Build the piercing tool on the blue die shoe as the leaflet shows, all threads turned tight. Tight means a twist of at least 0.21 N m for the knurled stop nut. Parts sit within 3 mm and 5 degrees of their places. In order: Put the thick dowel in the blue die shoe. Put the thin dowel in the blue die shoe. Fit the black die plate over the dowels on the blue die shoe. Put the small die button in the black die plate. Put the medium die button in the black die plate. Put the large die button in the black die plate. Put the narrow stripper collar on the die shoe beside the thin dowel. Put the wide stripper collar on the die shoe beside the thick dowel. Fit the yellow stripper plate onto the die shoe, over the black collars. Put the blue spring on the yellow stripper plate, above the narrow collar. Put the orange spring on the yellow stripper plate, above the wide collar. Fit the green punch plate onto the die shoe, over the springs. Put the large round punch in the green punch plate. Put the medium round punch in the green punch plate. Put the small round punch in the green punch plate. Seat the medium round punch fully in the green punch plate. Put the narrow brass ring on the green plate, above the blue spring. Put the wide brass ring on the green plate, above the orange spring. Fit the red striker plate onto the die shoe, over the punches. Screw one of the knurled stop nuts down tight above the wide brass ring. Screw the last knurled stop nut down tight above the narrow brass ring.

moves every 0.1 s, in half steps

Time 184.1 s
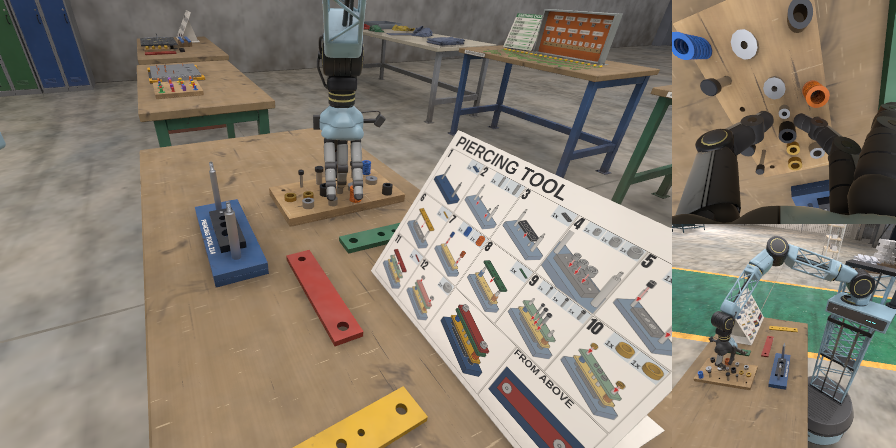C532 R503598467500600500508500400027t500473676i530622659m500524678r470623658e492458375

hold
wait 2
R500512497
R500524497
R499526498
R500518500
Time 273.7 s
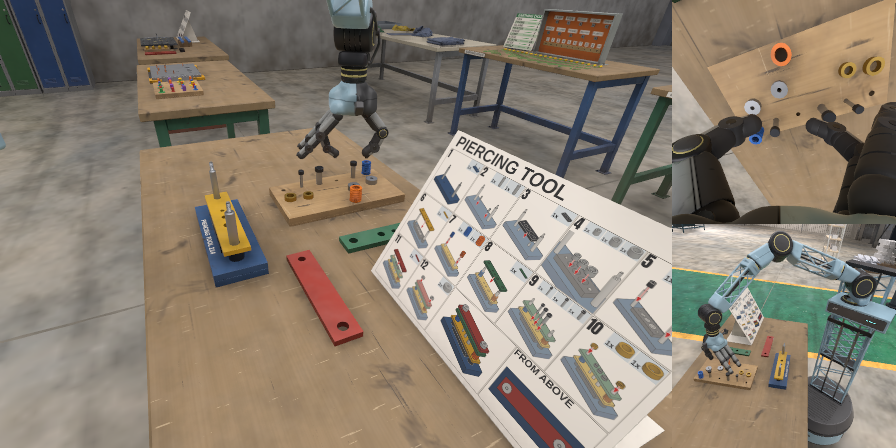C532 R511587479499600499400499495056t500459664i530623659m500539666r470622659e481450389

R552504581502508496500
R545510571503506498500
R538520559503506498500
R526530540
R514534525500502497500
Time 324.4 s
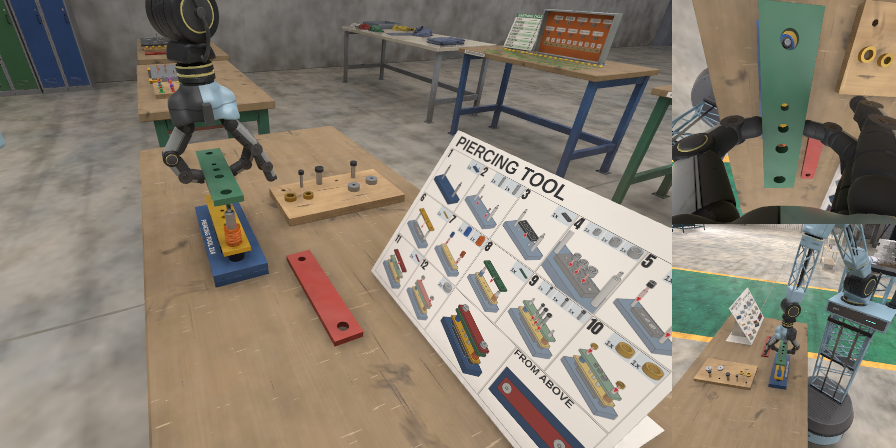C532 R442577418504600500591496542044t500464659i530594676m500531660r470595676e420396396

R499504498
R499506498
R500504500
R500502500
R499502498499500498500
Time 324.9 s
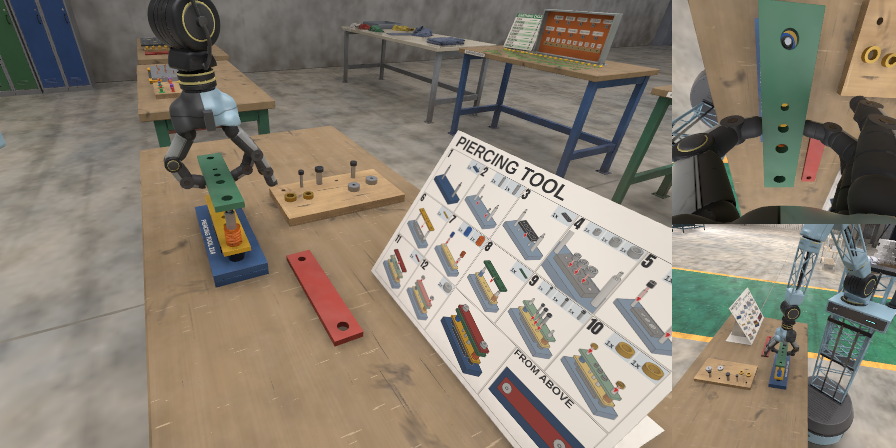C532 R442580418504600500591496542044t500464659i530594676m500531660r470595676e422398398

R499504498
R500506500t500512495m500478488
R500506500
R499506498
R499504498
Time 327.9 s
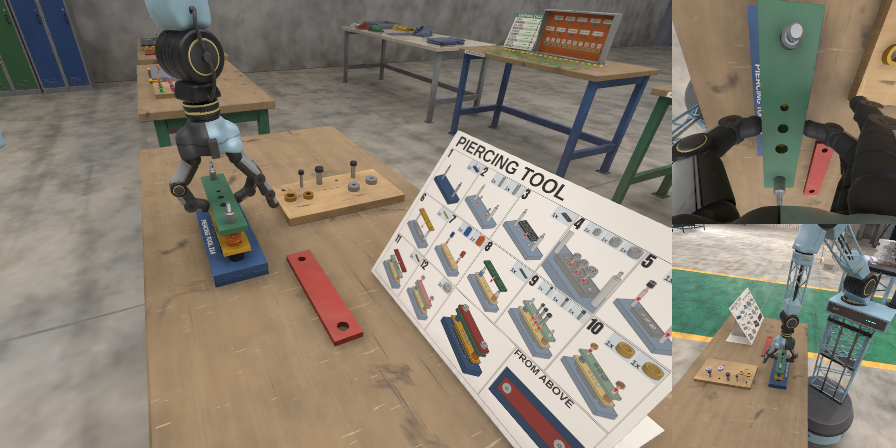C532 R442592418504600500591496542048t500462661i530594676m500533660r470595676e427408406

R500492500t500495507m500502501
R500488500t500493507m500503503
R501478502t500497504
R506468508t500498502i500507497m500503504r500507497
R518466524500496500500t500503497i500517491m500503504r500517491
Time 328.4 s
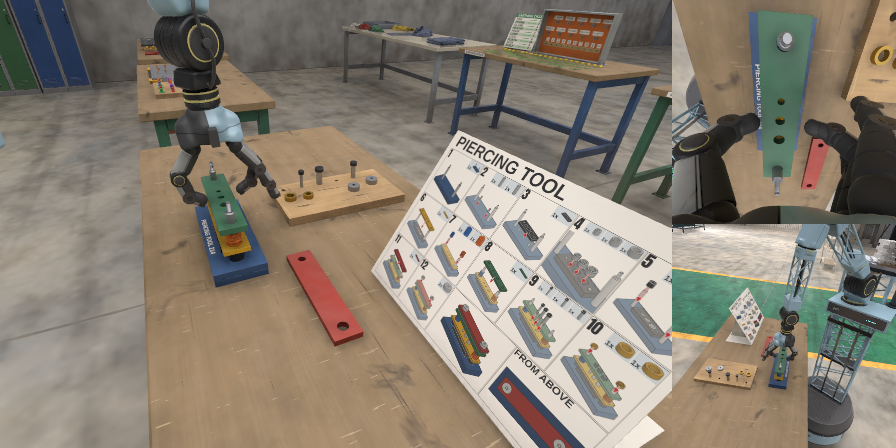C532 R443586419504600500590496543057t500456668i530598675m500537664r470598675e425404403

R532470541500490500500t500503496i500517491r500519489
R546476560498482501500i500516490r500516490
R557484574500478503500i500513490r500513491
R564494580500474503500i500511491r500510492
R566498583501470502500i500509493
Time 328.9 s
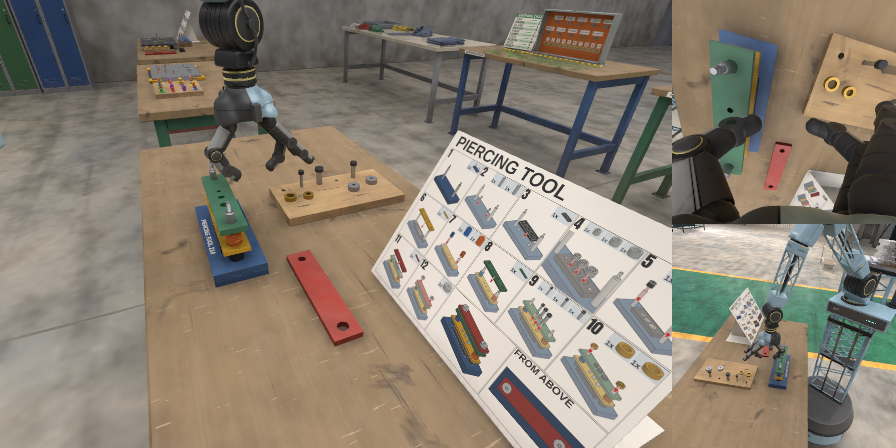C532 R458582438503600500580498560056t500459664i530620661m500539666r470620661e428405402

R566502585500468500500r500505496
R566502585500468500500r500505496
R565506584500468503500i500501499
R565508584501468502500
R566510583501470502500
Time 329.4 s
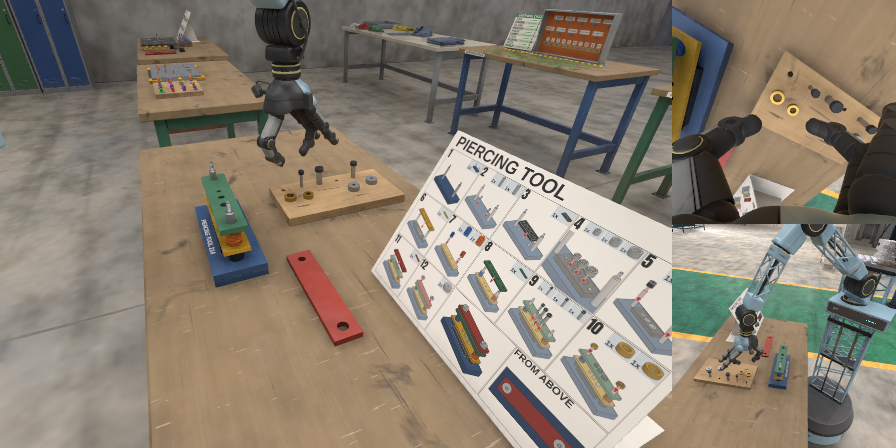C532 R476583461501600500558500581056t500459663i530624657m500539666r470623659e439417406

R562512581501474502500r500502498
R556518573502478499500
R546524560502484499500
R531532544502490499500
R521534527502494499500
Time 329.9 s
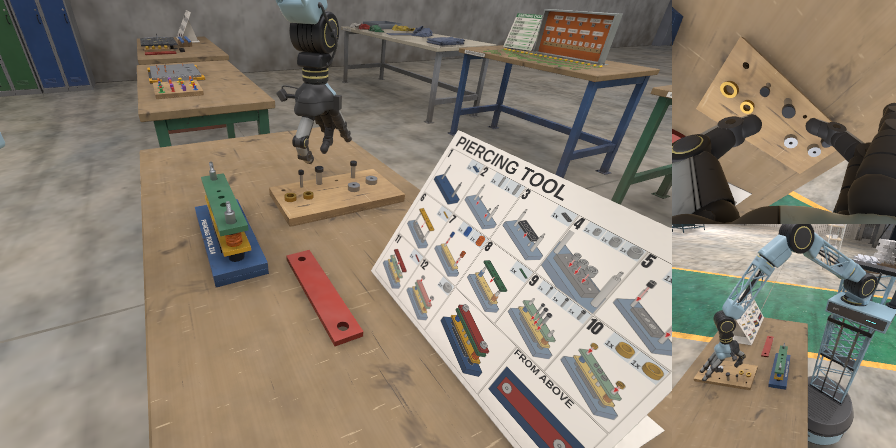C532 R488590478500600499544501590056t500459664i530625657m500539666r470623659e448433411

R510528513r500503497
R500520503
R497510500
hold
hold
hold
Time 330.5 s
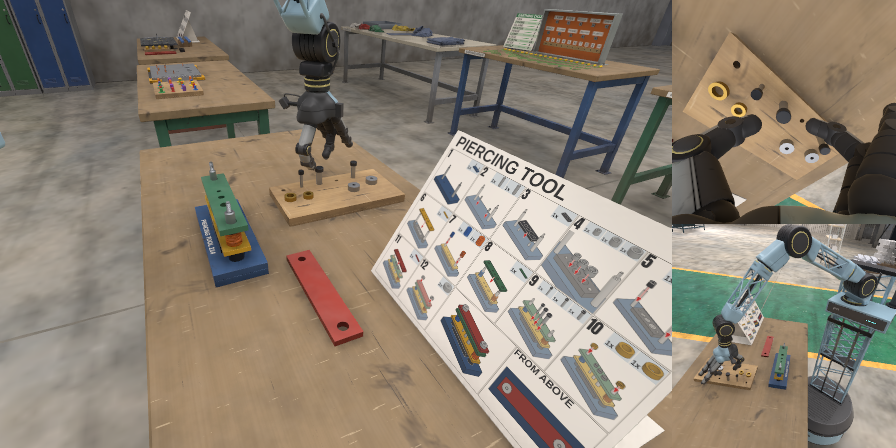C532 R489593479500600500543500590056t500459664i530625657m500539666r470622659e449437413

hold
hold
R500506500t500502497m500498497r500502498
R502512499t500506494m500494494
R502516499t500509495m500491495
R500518500t500508498m500499500
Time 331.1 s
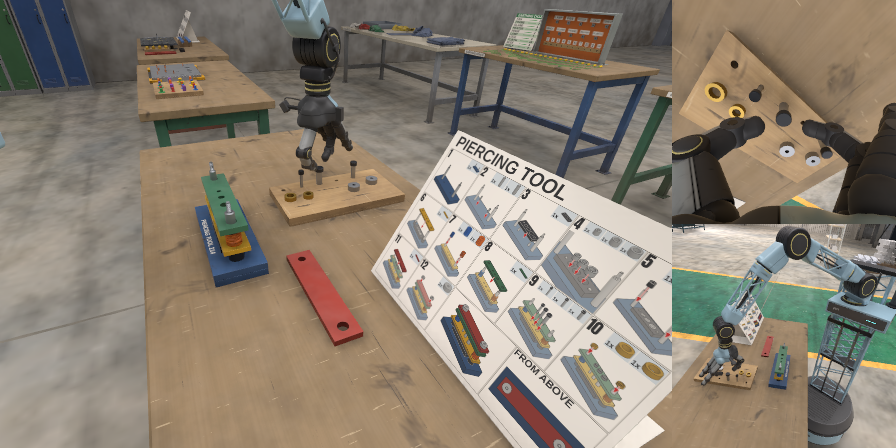C532 R489596479500600500544500590044t500465659i530625657m500532661r470621660e450439413

R500518500501500502500t500501502i500498502m500497500r500502498
R500518500t500495502i500500499m500498499r500503497
R500516500t500497499i500500499m500498498
R500512500t500501499i500501499m500498499
R500508500500500500500t500503498m500496499
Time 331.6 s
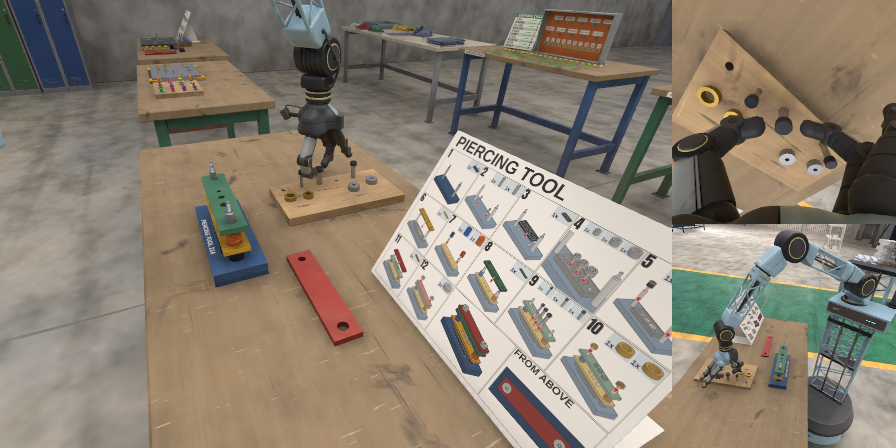C532 R489600479500600500544500590042t500465658i530625656m500530660r470621661e451443414

R500504500t500503499m500496500
Rt500504500m500497500
Rt500504499i500499501m500497499
R500500500t500508498i500494505m500490496r500501499
Rt500502500i500500501m500501500r500504496
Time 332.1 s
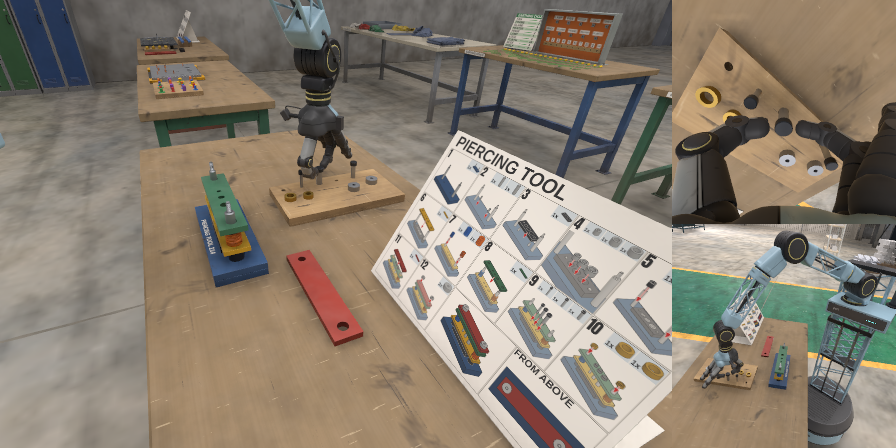C532 R489601479500600500544500590028t500471657i530622659m500522658r470620661e451443414

Rt500501500i500499501m500498500r500503497
Rt500499501i500503497m500501502r500505495
Rt500503500m500496501
Rt500505500m500496501
Rt500506500m500496500
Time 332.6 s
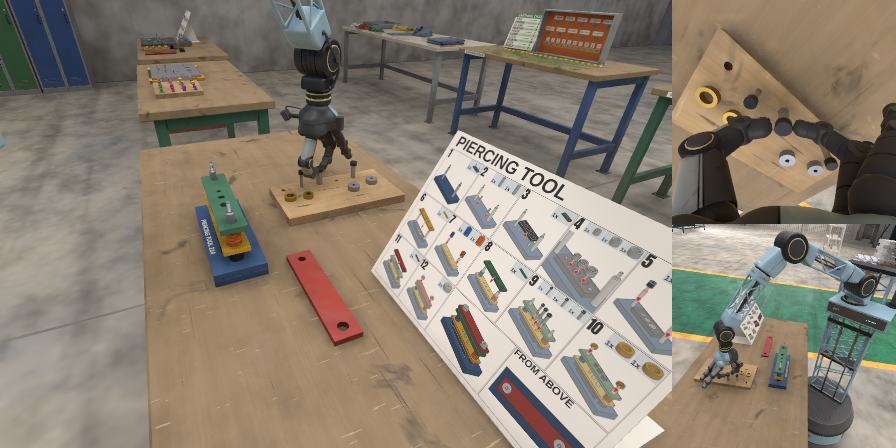C532 R489601479500600500544500590024t500474658i530624657m500521660r470619662e451443414

Rm500495500
Rt500504500m500495500
Rt500499499i500500501m500498499
Rt500501498i500498503m500496497r500503497
Rt500503498i500493506m500493496r500499501
R500498500t500504498r500495504
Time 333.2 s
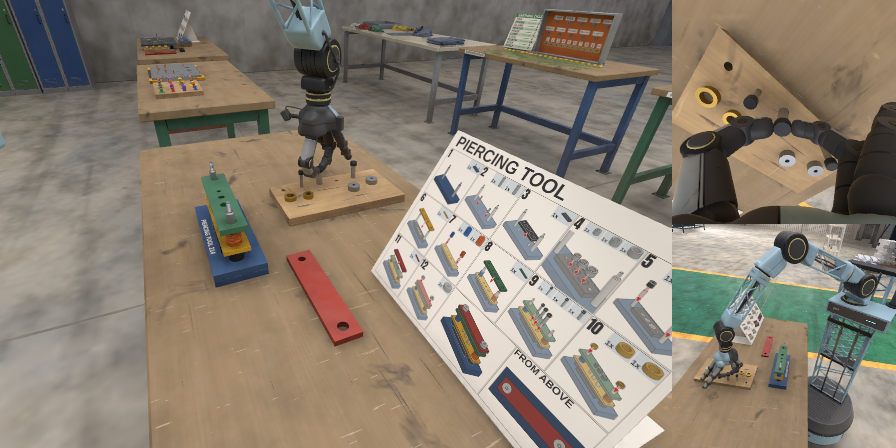C532 R489601479500600500544500590019t500476657i530619662m500518659r470617663e451443414

R500488500t500505498i500489509m500493497r500494505
R500476500i500493505r500493505
R498460497t500505498i500496503r500494504
R494450492498502501500i500497502m500493497
R484442477498506501500i500497502
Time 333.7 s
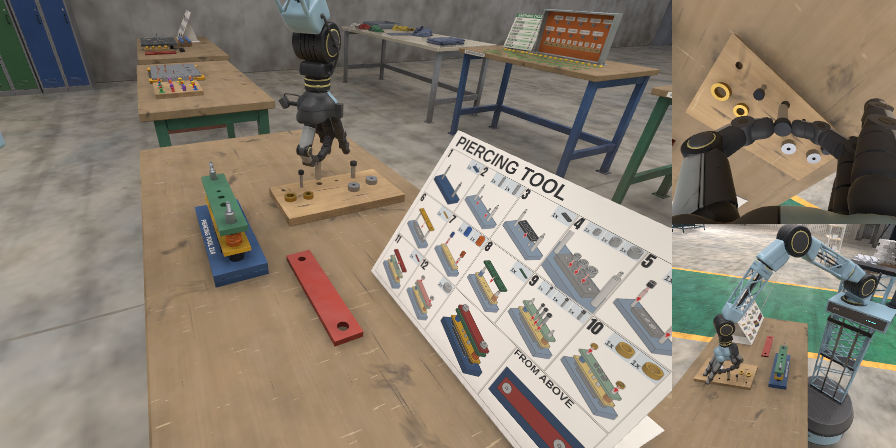C532 R488592477499600500545500590018t500476657i530609669m500518659r470605672e450437412

R474440460500512500500i500498501r500502498
R462442441500518500500
R453446430500520500500i500498501
R451454424498522501500i500496502r500505497
R449460421498526501500
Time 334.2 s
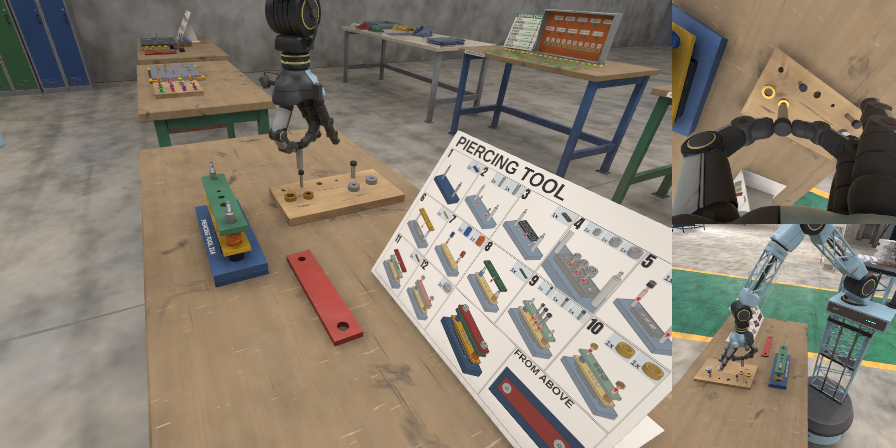C532 R477578460500600501560499580018t500477657i530605672m500518660r470604673e441416404

R448464419498528501500i500496502
R446466418498528501500i500496502
R445470419498526501500i500496502
R446472418498526501500i500496502
R445474416498526501500
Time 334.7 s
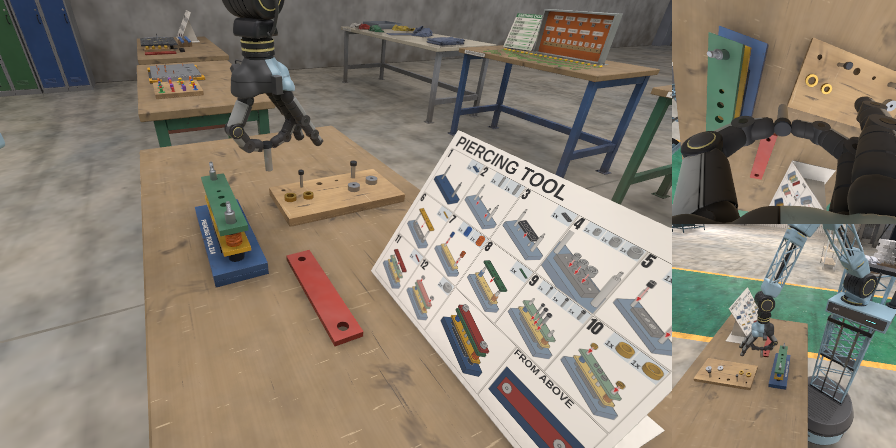C532 R462569437500600501579499561018t500477657i530599674m500518660r470608671e431399394

R445478416498526501500i500497501
R445484416497524502500
R448492419497522502500i500497501
R455502429497518500500
R462514441497512500500
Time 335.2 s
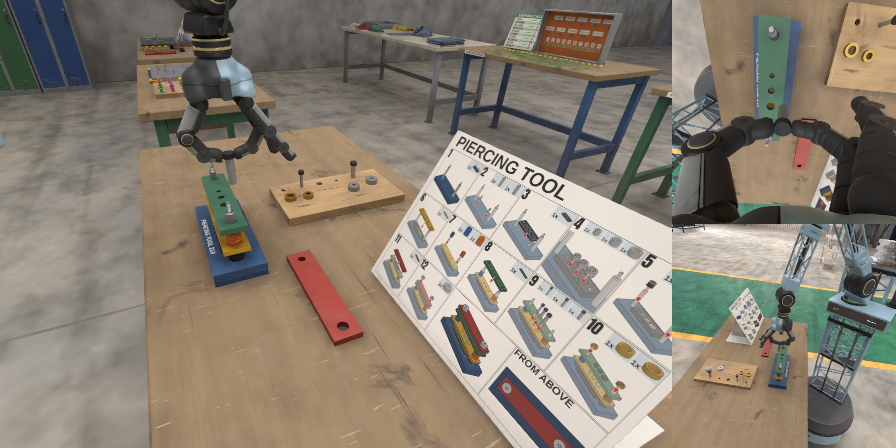C532 R448567416500600500590499544018t500477657i530596676m500518660r470608671e423389386

R472526461498508501500
R486534478
R494528489498502501500
R498518497
R498508501
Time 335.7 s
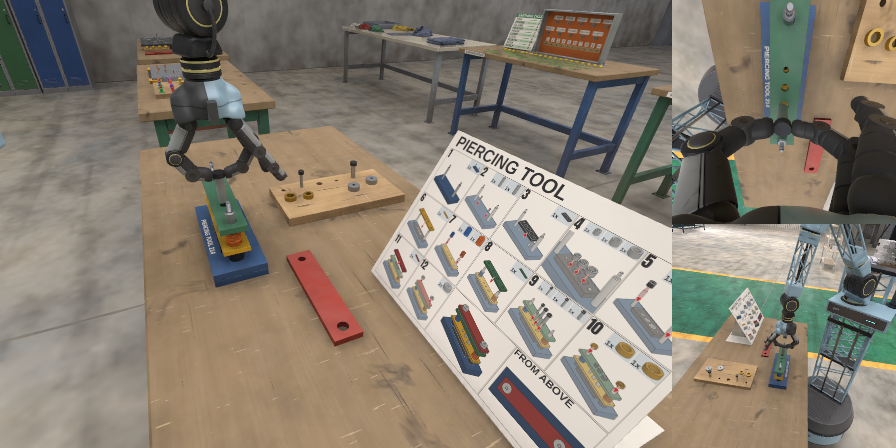C532 R445574411500600500591500541018t500477657i530596676m500518660r470608671e426393389

hold
hold
hold
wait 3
R502500499502500499500
R503502500
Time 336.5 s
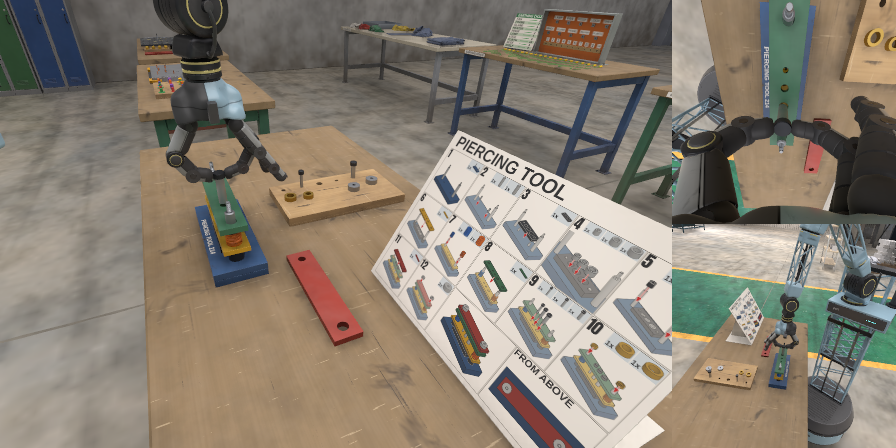C532 R445574411500600500591500541018t500477657i530596676m500518660r470608671e427393389

R503504500
R501504502501500502500
R500506500
R499506498
R500506500
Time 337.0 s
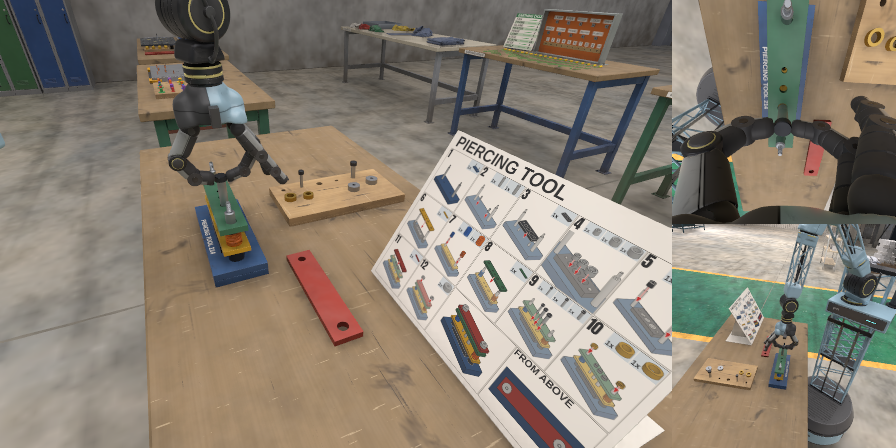C532 R446576411500600501591500541018t500477657i530596676m500518660r470608671e429394390

R500508500
R500510500
R500510500
R500510500
R499510498
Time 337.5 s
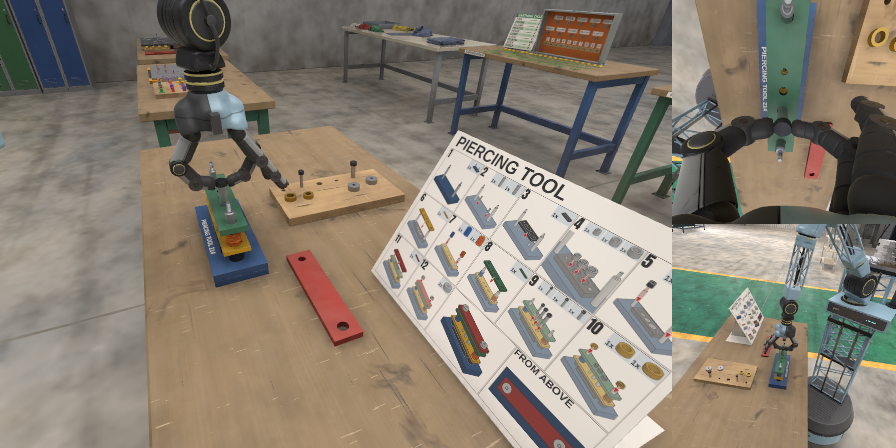C532 R446578411500600501591500541018t500477657i530596676m500518660r470608671e431396391

R499510498
R500510500
R500510500
R500512500
R500512500
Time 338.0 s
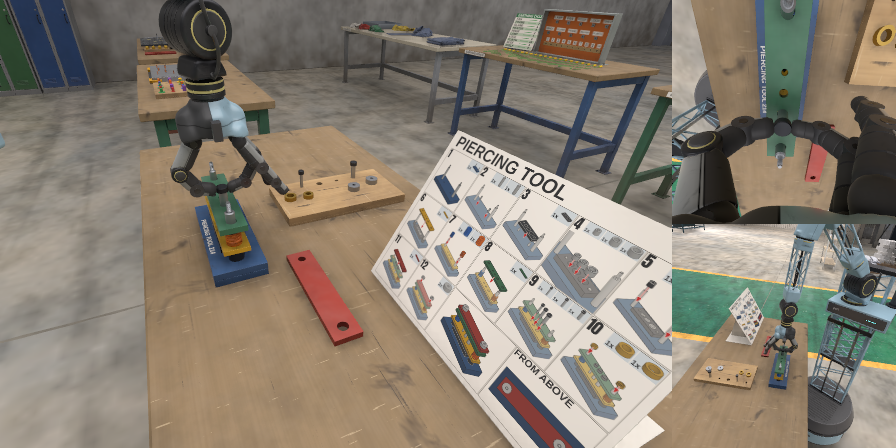C532 R446582411500600501591500541018t500477657i530596676m500518660r470608671e433399393

R500510500
R500510500
R500510500
R500510500
R500510500
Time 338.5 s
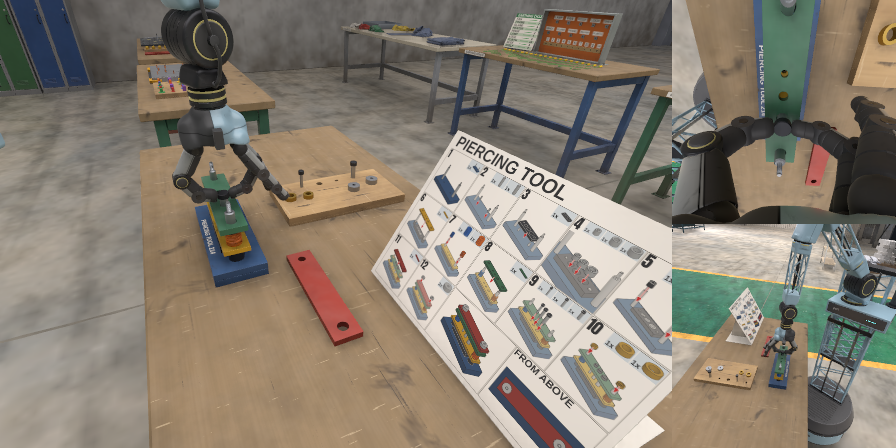C532 R446585411500600501591500541018t500477657i530596676m500518660r470608671e434402395

R500510500
R500510500
R500510500
R500508500
R500506500
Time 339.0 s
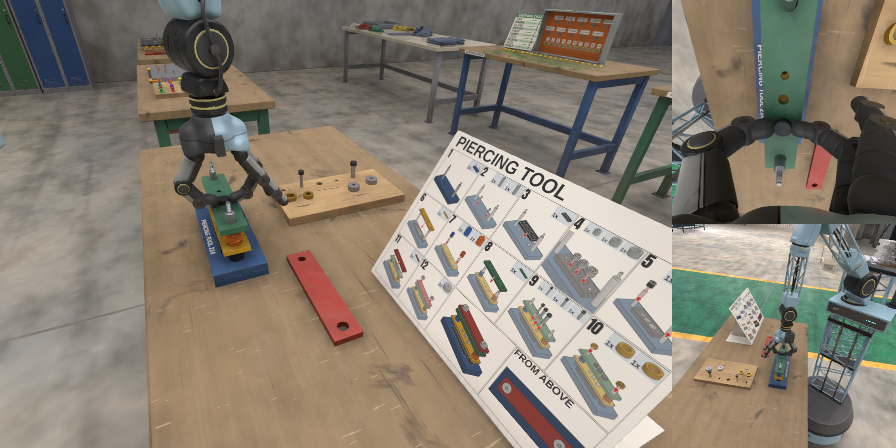C532 R446588411500600501591500541018t500477657i530596676m500518660r470608671e436404397

R502504499
R500498500
hold
hold
hold
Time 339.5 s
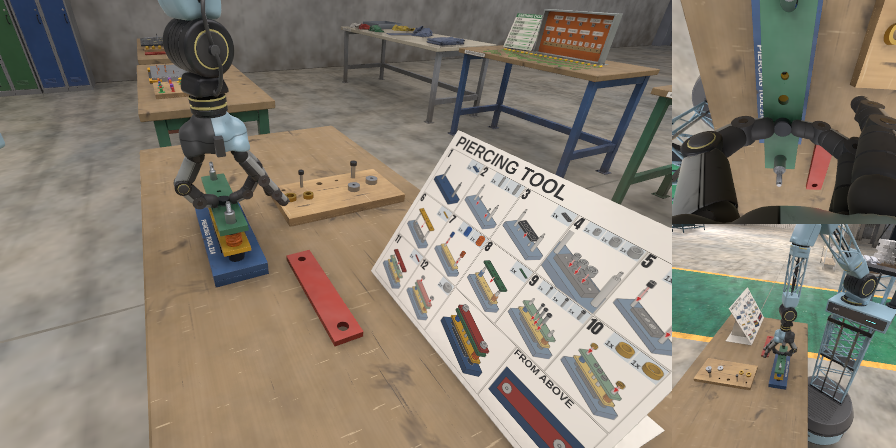C532 R446588412500600501591500541018t500477657i530596676m500518660r470608671e436404397

hold
hold
R500500497500496500500t500502499m500496498
R502500499500494500500t500501500m500499500
R500500500500500500500t500499500m500501500
R500500500500504500500
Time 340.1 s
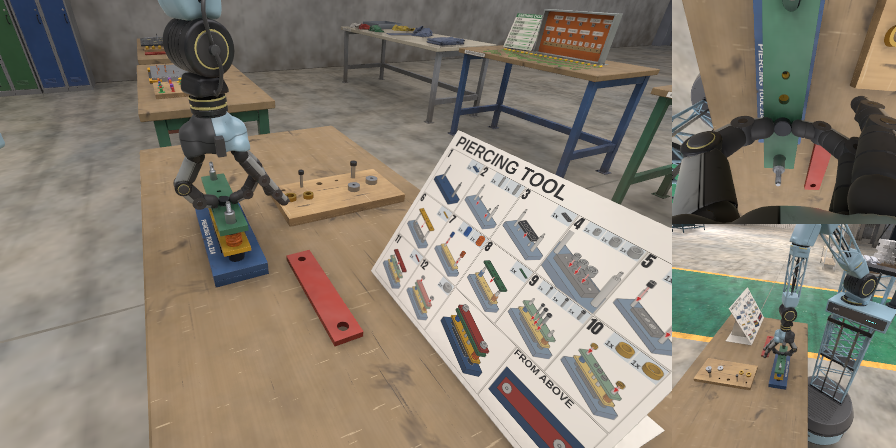C532 R446588411500600501591500542020t500476657i530596676m500519660r470608671e436404396

R500498500t500499500m500501500
R500494500500502500500t500498500m500501500
R500490500t500495500m500505500
R500488500t500494500i500514492m500507500r500508494
R501480502t500497500i500520489r500507495
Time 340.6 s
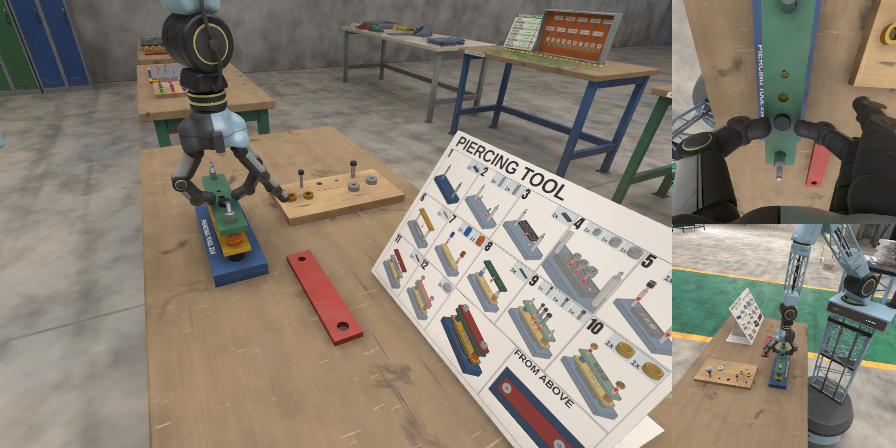C532 R446585411500600501591500541029t500471657i530601673m500524660r470610669e435402395

R505472506i500520488r500513490
R515468519t500500501i500515489
R528470534i500510492r500506495
R545478551i500508493r500505495
R555488561r500505496
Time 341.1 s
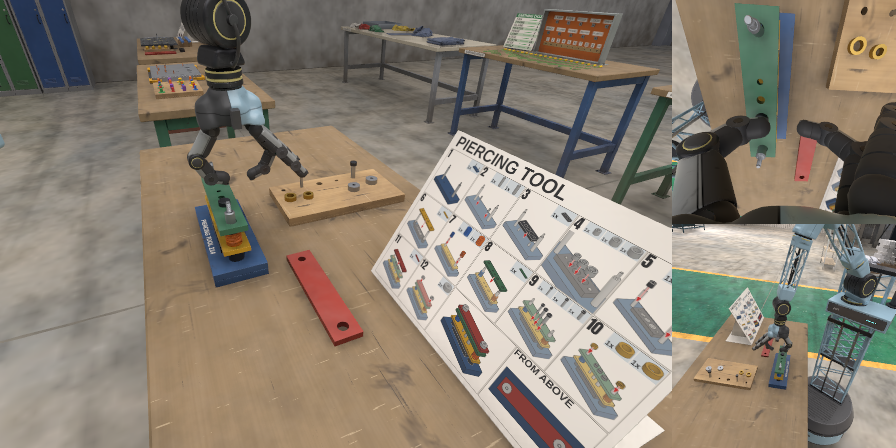C532 R454578420500600501591500541032t500471658i530623658m500526660r470621660e431398393

R559496570
R565500574499498498500i500504496
R567502577i500505496
R564506577
R566508575
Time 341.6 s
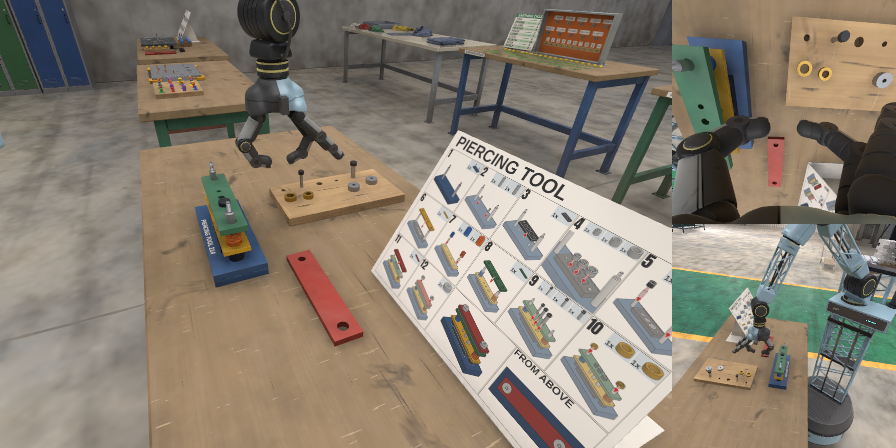C532 R471579441500600500591500542032t500471658i530624658m500526660r470625657e434406400

R566508575i500501499
R564508577
R564508577
R566508575502498499500
R566508575
